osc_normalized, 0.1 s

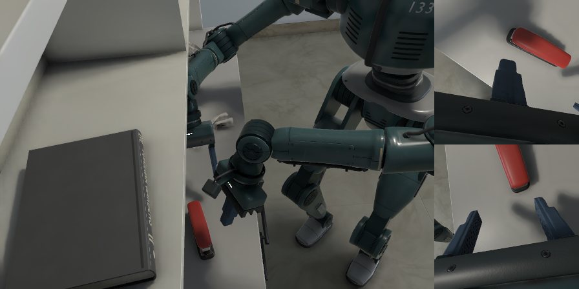R 534 -188 887, 29 45 -85, 79 -61 -5, 72. L 595 -26 932, 32 -11 -94, -28 -96 1, 0. Camera 873 306 1627, -43 -52 -73, -71 70 -8

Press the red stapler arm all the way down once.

[0.067, 0.024, -0.016, -0.008, -0.011, 0.058, -0.31, 0.059, -0.037, -0.050, -0.010, -0.032, -0.021, 1.00]
